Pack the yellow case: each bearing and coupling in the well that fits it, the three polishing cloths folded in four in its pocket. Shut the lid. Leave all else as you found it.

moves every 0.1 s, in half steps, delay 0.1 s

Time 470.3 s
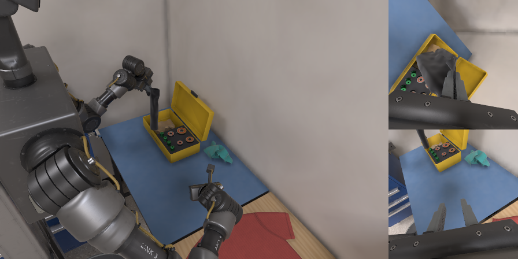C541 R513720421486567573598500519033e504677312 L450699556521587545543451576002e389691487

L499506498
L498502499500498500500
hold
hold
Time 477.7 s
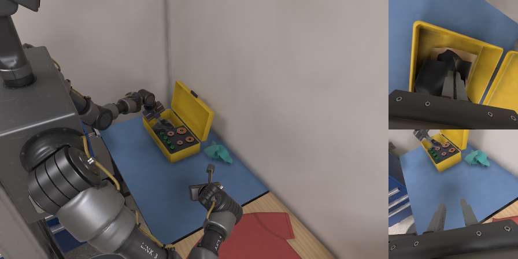C541 R513720421486567573598500519033e504677312 L459757561529593522579464550002e402689485

L488510490499502502500
L491506495
L496500499
hold
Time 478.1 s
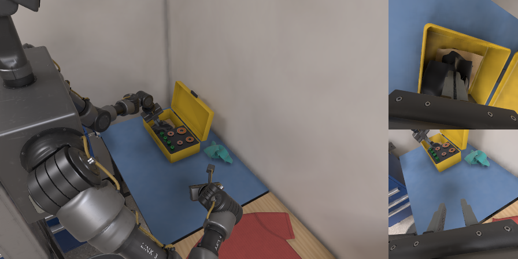C541 R513720421486567573598500519033e504677312 L458758560528593522580464549002e401690484

hold
hold
L504480501
L508458502501498498500
L510440501502498499500
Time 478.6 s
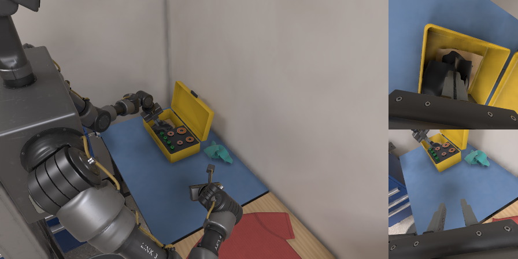C541 R513720421486567573598500519033e504677312 L458757560528593522580464549002e401690484

L511436499502498499500
L510432501502496499500
L506428502501494496500
L504428501501492496500
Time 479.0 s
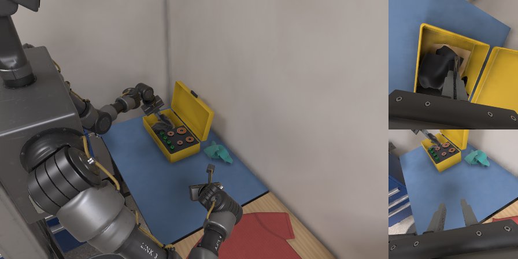C541 R513720421486567573598500519033e504677312 L460742560529592525578462550002e403691481

L502430501501492496500
L500430500503492497500
L500428500503492497500
L498428499501492496500
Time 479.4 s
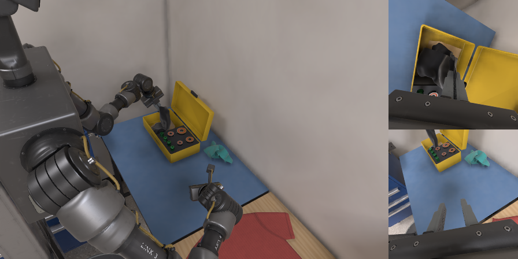C541 R513720421486567573598500519033e504677312 L460729560530591527574460554002e405691479

L498428499501490496500
L495430496501490496500
L493430496503490497500
L491432495503490497500
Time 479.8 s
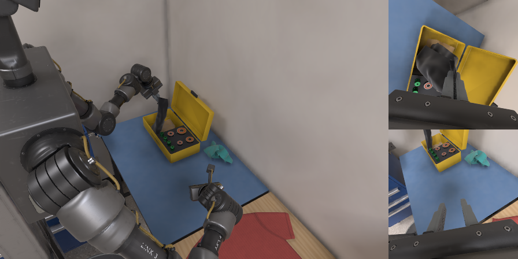C541 R513720421486567573598500519033e504677312 L460714560531590530569457558002e408690479

L489430495503488497500
L486434492503490497500e509494505
L480438490503490497500
L475450487501490496500
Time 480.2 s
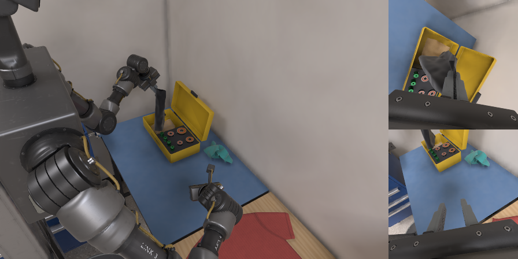C541 R513720421486567573598500519033e504677312 L457700558531589535564454562002e408689480

L471462486501490496500
L473474486501494498500
L478482490500496500500
L487490494
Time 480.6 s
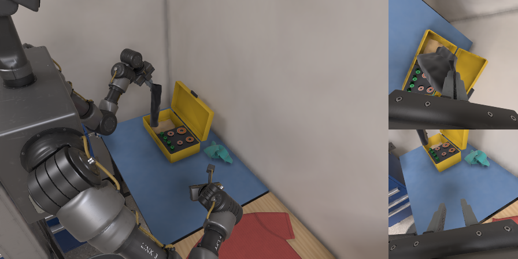C541 R513720421486567573598500519033e504677312 L452692556531587538558451565002e409690478

hold
hold
hold
hold
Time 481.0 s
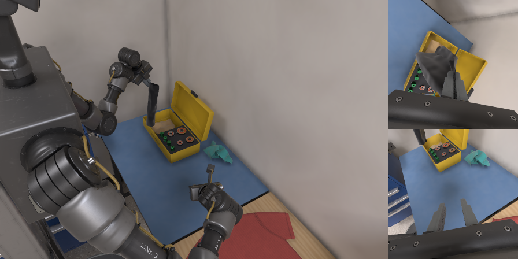C541 R513720421486567573598500519033e504677312 L450690555530588538558452566002e409690478

hold
hold
hold
hold
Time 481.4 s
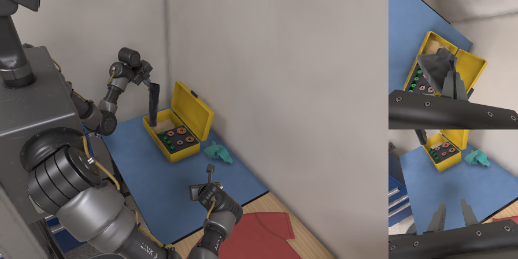C541 R513720421486567573598500519033e504677312 L450690555530588538558452566002e409690478

hold
hold
hold
hold
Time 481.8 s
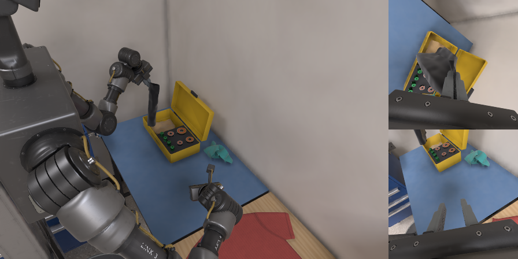C541 R513720421486567573598500519033e504677312 L450690555530588538558452566002e409690478

hold
hold
hold
hold
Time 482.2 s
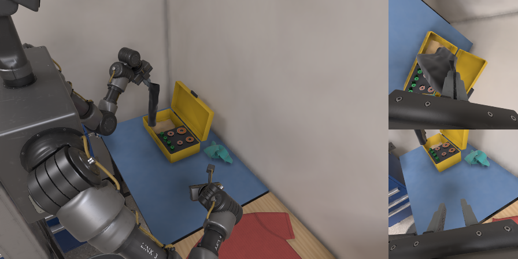C541 R513720421486567573598500519033e504677312 L450690555530588538558452566002e409690478

hold
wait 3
L486500490501498498500
L472502482
L459504474502498499500
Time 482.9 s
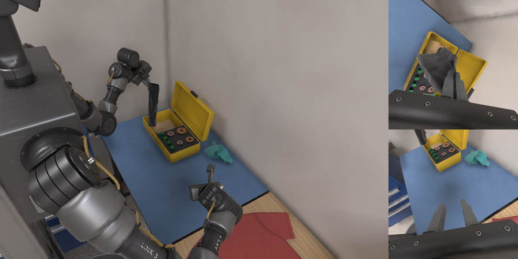C541 R513720421486567573598500519033e504677312 L449691554531587538557451566002e408690477

L454504473502498499500
L452504472502496499500
L454508473502496499500
L457516476
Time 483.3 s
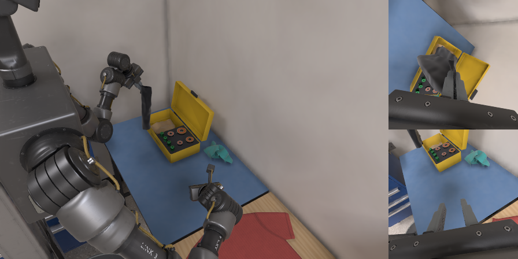C541 R513720421486567573598500519033e504677312 L440691548531586540555449566002e406693470

L462528479501498498500
L475540485e489512458
L488550490e486512461
L493556496e482512466
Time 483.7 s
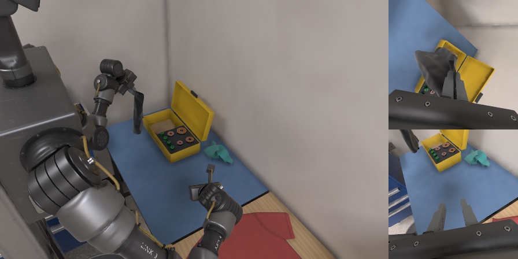C541 R513720421486567573598500519033e504677312 L433699544531586541554448566002e402697460

L496556499e483510470
L507548506499500502500e485506486
L522536512e486502506
L534518520497502503500e490498528
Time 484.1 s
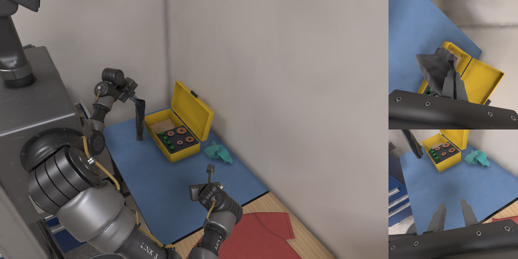C541 R513720421486567573598500519033e504677312 L434708545531586541555449566002e400698456

L543504526e498494543
L548496530498504501500e507490550
L548496528498504501500e511488549
L548496528497504503500
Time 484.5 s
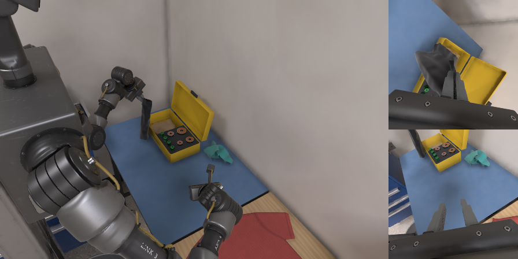C541 R513720421486567573598500519033e504677312 L444709551530587538557452566002e399697466

L548500528497504503500
L548504528498504501500
L546506527498506499500
L546510527
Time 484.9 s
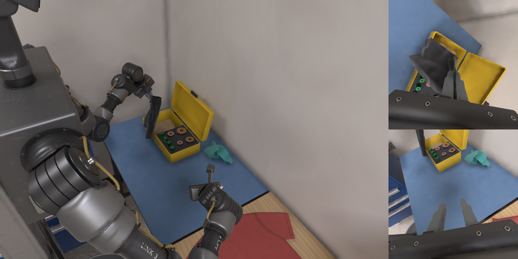C541 R513720421486567573598500519033e504677312 L453710557529589535560454565002e403693475

L544510527500506500500
L539508523500506500500
L532506519
L524504517500502500500
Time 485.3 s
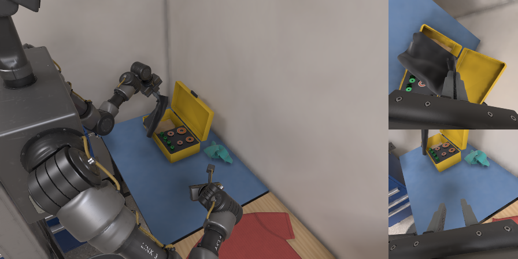C541 R513720421486567573598500519033e504677312 L461712561530589534562454564002e405690480

L520506512500502500500
L511502507
L504500501
hold
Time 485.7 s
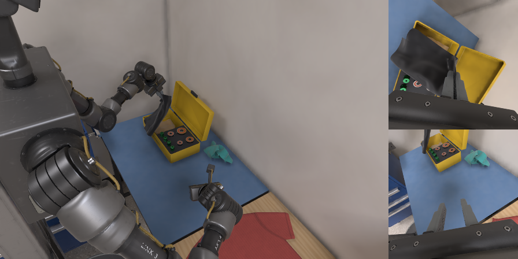C541 R513720421486567573598500519033e504677312 L464713563531589534563455563002e407688483

hold
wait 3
L509506507500504500500
L520510512
L528514518499506502500
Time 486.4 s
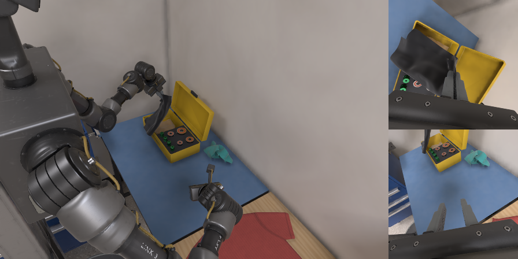C541 R513720421486567573598500519033e504677312 L465714564531589533564455562002e408687484

L532516519499506502500
L532520519499508502500
L531524517499508502500
L525528515499508502500
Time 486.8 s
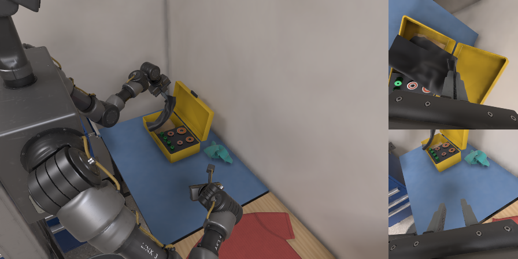C541 R513720421486567573598500519033e504677312 L472718568531590531567456559002e411683489

L520532512499506502500
L514532508499506502500
L511528505
L505522504500504500500
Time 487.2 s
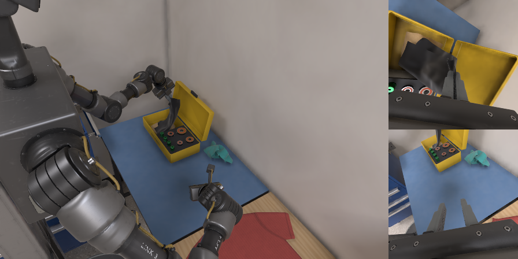C541 R513720421486567573598500519033e504677312 L475723570531590529570457557002e413681491

L504518501
L502508501500502500500
hold
L500500500
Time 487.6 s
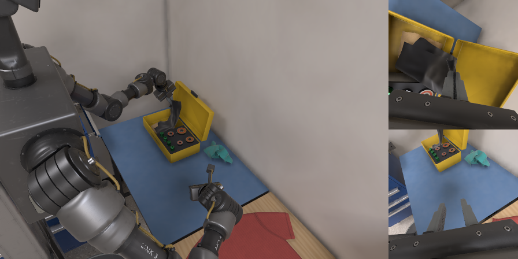C541 R513720421486567573598500519033e504677312 L476727571531590529572458555002e413680492

hold
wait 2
L491482495502500499500
L480464488507502496500
L472450482510502494500
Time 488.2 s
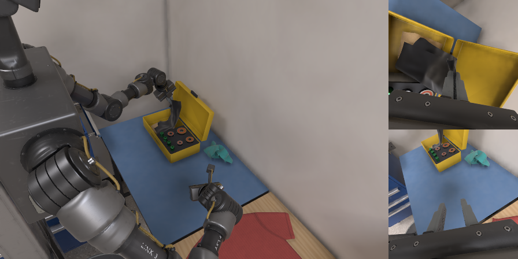C541 R513720421486567573598500519033e504677312 L476725570532590530571456555002e412683490

L468444479512502495500
L468438479512504495500
L468440479514506495500
L470438481516510500500
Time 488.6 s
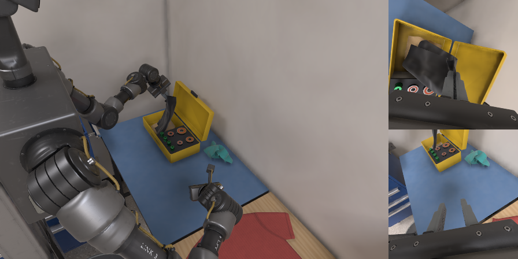C541 R513720421486567573598500519033e504677312 L469713566536586536571449549002e409688482

L472438482517516505500
L472436482521520506500
L474438482521522506500
L475446485520524510500
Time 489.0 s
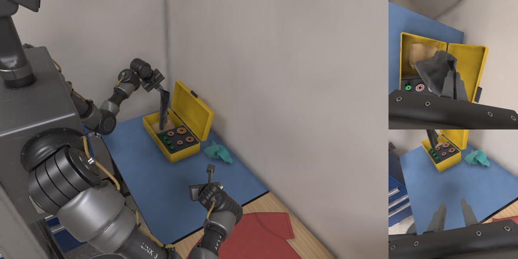C541 R513720421486567573598500519033e504677312 L464702562539582543576446536002e408690479

L478458488520526512500
L486474490519528515500
L493488494516528517500
L495496496514530516500
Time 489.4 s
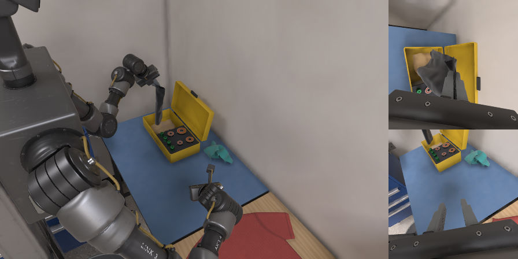C541 R513720421486567573598500519033e504677312 L460693559540579547586450511002e410690475

L494498498514530516500e520492495
L495496496516530519500
L495496496516530519500
L495496496516530517500
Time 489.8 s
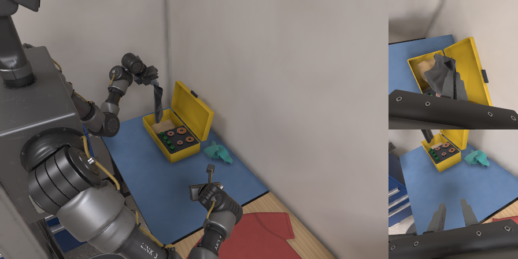C541 R513720421486567573598500519033e504677312 L459692559540579547591461487002e413689474

L495496496514530516500
L495496496516530519500
L495496496516530519500
L493498496516530519500
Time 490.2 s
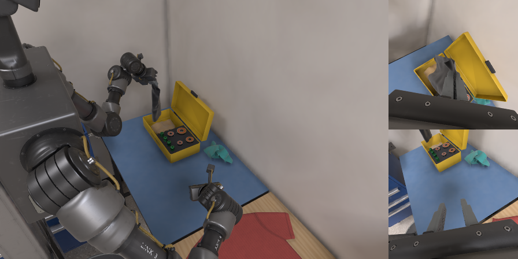C541 R513720421486567573598500519033e504677312 L458692558541579547590473467002e415688473

L493498494514530516500
L495498495514530516500
L495498496516530519500
L493498496516530519500
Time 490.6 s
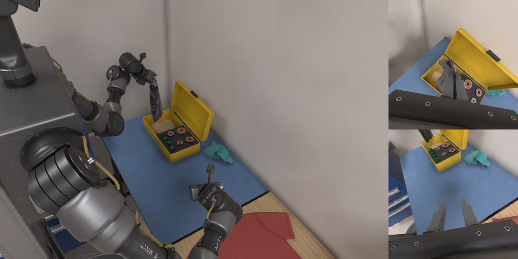C541 R513720421486567573598500519033e504677312 L456691557541579546582491443002e419687472

L493498496514528516500
L497498497509518511500
hold
hold
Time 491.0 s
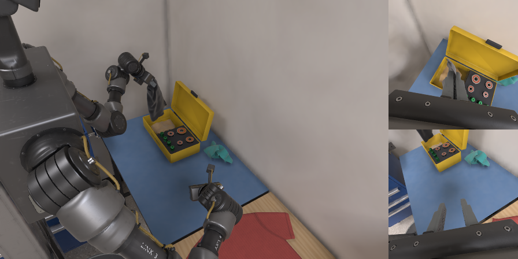C541 R513720421486567573598500519033e504677312 L455691556540579546572504431002e420686471

hold
hold
L499500498507512506500
L495498496513524514500e520490495
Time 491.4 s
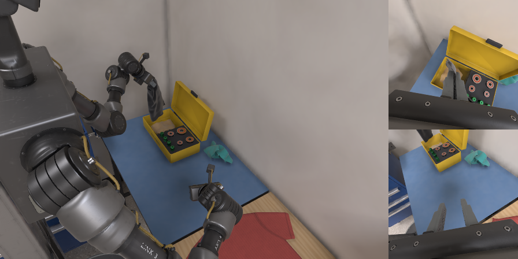C541 R513720421486567573598500519033e504677312 L455691557540579546572504430002e421686471

L495498495516530517500
L495498495516530517500
L493500494516530519500
L493498496516530519500
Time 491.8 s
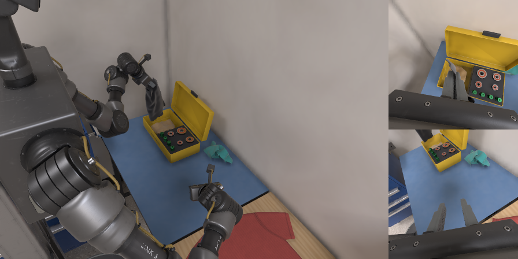C541 R513720421486567573598500519033e504677312 L454691555541578547554520419002e425685470

L491500495514530518500
L493500494514530518500
L493500494516530519500
L493500494516530517500
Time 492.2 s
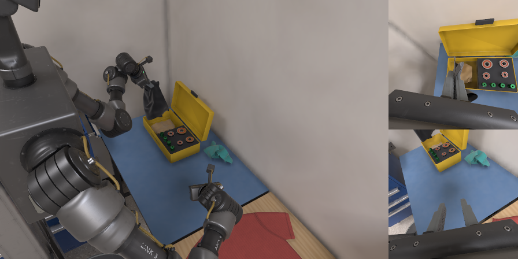C541 R513720421486567573598500519033e504677312 L453691555540579546535533412002e427683469

L493500494516530517500
L493500494516530517500
L493500494516530519500
L493500494514530518500
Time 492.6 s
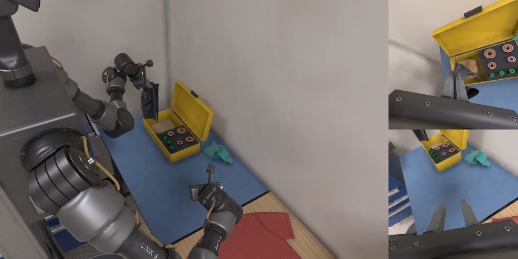C541 R513720421486567573598500519033e504677312 L452691553541579547508548412002e431681468

L493500494514530518500e506496493
L493500494516530517500e504498493
L493502494516530517500
L493502494516530517500
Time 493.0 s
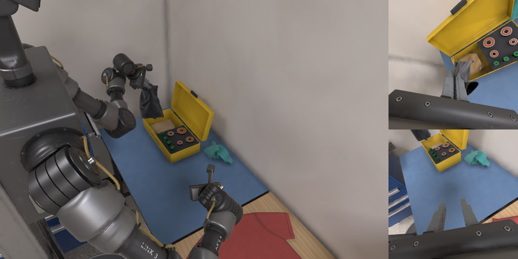C541 R513720421486567573598500519033e504677312 L451691552540579546486555418002e432680467

L493500494516530519500e504500493
L493500494516530519500e498504491
L493500494516530519500
L493500496514528516500
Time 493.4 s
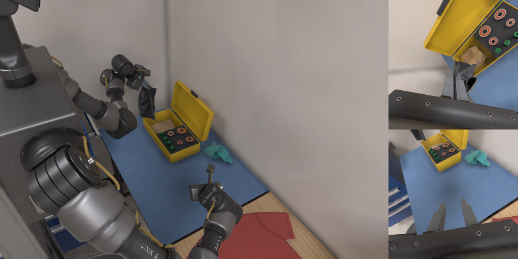C541 R513720421486567573598500519033e504677312 L449691551540579546462560430002e433680465

L493500496513524514500
L495500495511522511500
L497502495509518511500
L499500498508514508500
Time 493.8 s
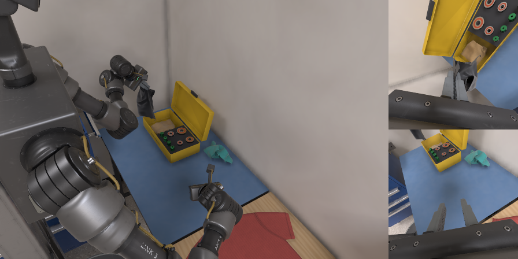C541 R513720421486567573598500519033e504677312 L448691550541579546442561446002e435679464

hold
hold
L498500499
hold
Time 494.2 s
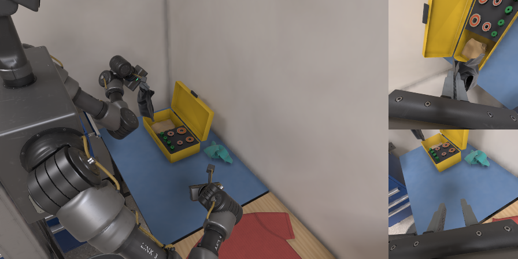C541 R513720421486567573598500519033e504677312 L448691550540579546439561450002e435679464

hold
L500500500
hold
hold
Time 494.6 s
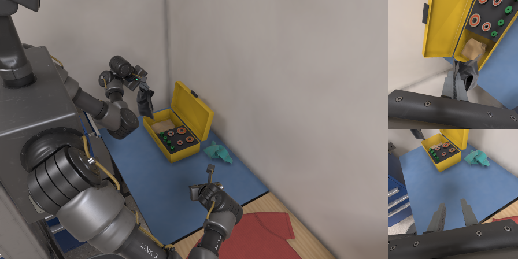C541 R513720421486567573598500519033e504677312 L448691550540579546439561450002e435679464

hold
hold
hold
hold
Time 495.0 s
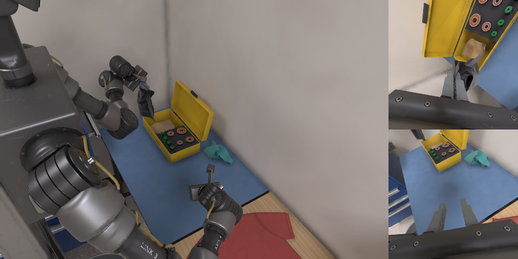C541 R513720421486567573598500519033e504677312 L448691550540579546439561450002e435679464

hold
hold
hold
hold
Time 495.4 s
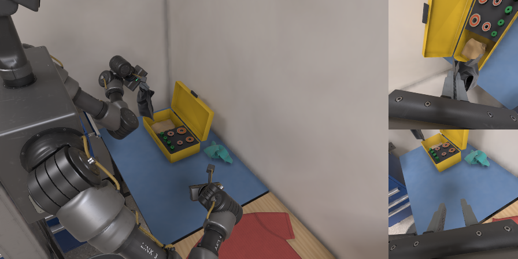C541 R513720421486567573598500519033e504677312 L448691550540579546439561450002e435679464

hold
hold
hold
R501500496 L507498496502496494500
R504502493500498500500 L515496492504492487500
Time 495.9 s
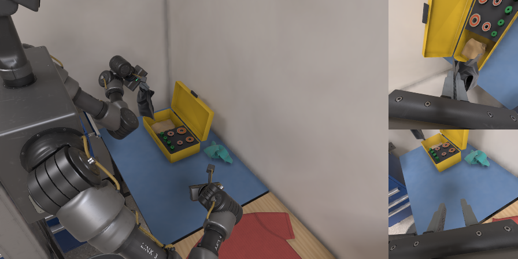C541 R513720421486567573598500519033e504677312 L448691550540579546439561450002e435679464

R505502489 L520494487504488478500
R506502487500498500500 L524492488505486474500e485518473
R506502487500498500500 L524492488507486475500e457536484
R508502488 L521490493507484475500e395568504
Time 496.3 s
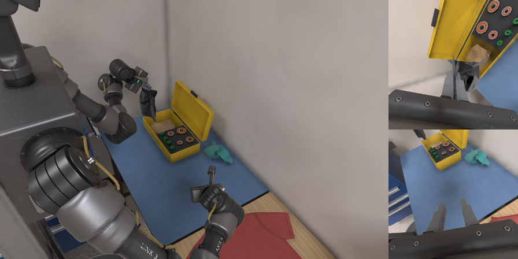C541 R514720419485567573598500520033e505676310 L452690547547571553453571447002e430684458

R505500491 L515488498506486477500e327586531
R502500492498498499500 L516490496506490479500e276576559
R502500494 L516498488503494480500e260544579
R505502491500498500500 L520508474497496481500e320516558
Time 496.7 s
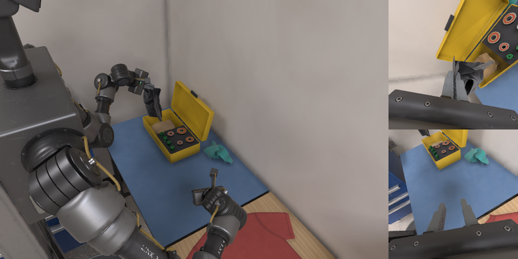C541 R515721417484567572598500521033e505675309 L455688547551562560468578447002e402696464

R508502486500498500500 L524508467493496479500
R511504482 L527500462487496478500
R514504481500498500500 L526498459481496478500e578508445
R512504480 L524498457477498479500e612498448
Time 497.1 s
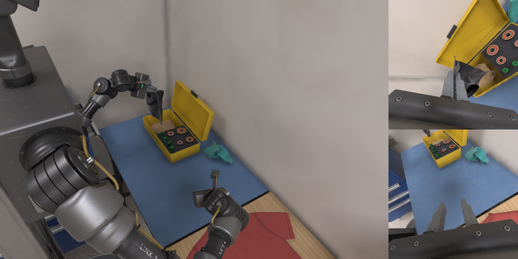C541 R517721414484567572597500522033e505674307 L460689540558557558483579441002e385699466

R511504482498496499500 L522502456476498481500e586490480
R509504484 L519504460476498483500e536490512
R506502485 L519506462476498483500e498496531
R509502484500498500500 L519502462476498481500e477498531
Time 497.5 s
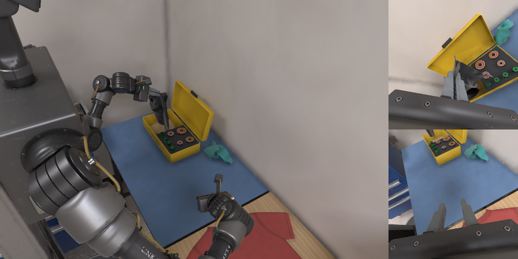C541 R519722411482568571597500524033e506672306 L464688532564557551493571430002e396698464

R509502482500496500500 L520502458476498481500e468502524
R512502480 L520500456476498481500e467502514
R512502480498498499500 L522500456476500481500e467502506
R511504482498498499500 L520500458476500481500e468504497
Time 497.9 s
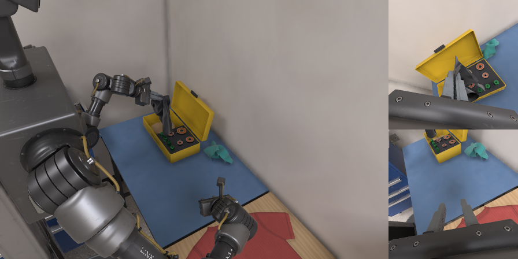C541 R521722407481568571597500526033e507671303 L469689522572556542505557418002e389698468

R509504484 L519500460476498481500e469504491
R509504482500498500500 L518500457476498481500e471506486
R509502482500496500500 L518498457477498479500e480508474
R511502482 L519500455477498479500
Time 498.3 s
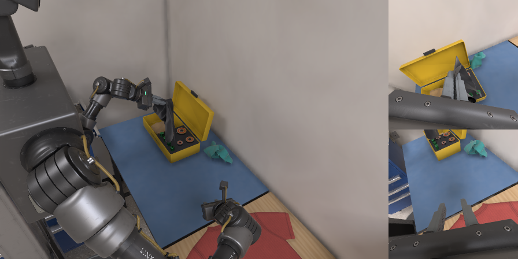C541 R523723404480569570596500527033e507669302 L473689515577553535511543410002e385699466

R511504482498498499500 L519502455476498481500
R509504484498498499500 L517502453476500489500e495502486
R508502488 L516504450474502497500e482494535
R504500493500498500500 L510506463479502500500e481492547
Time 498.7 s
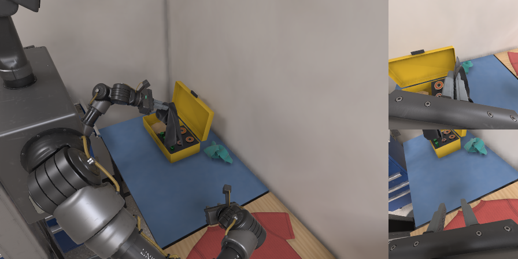C541 R525724400479569569596500529033e508668300 L476689506583548528517526405002e384701459

hold
hold
hold
hold
